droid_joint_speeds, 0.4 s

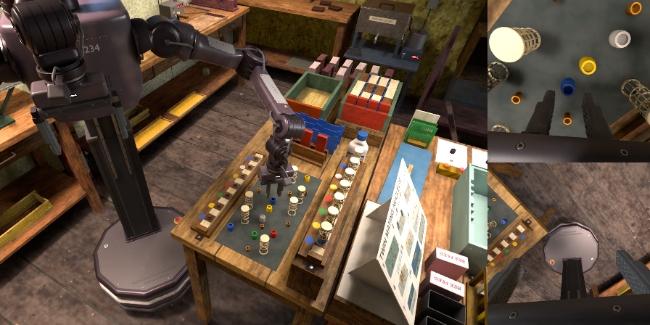R joints 165 -1 -141 98 -24 68 -165, 443 -11 495, 0 0 -100, 0 -100 0, 110. L joints 5 68 -21 87 -74 -21 75, 376 469 49, 0 0 -100, -25 -97 0, 32. Torso joints 791. Base. Camera 986 46 864, -66 33 -68, 43 90 2

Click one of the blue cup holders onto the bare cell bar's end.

[0.00, 0.00, 0.00, 0.00, 0.00, 0.00, 0.00, 0.00, 0.00, -0.01, -0.01, -0.02, 0.01, -0.01, -0.02, 0.71, 0.000, 0.000, 0.000, 0.000]
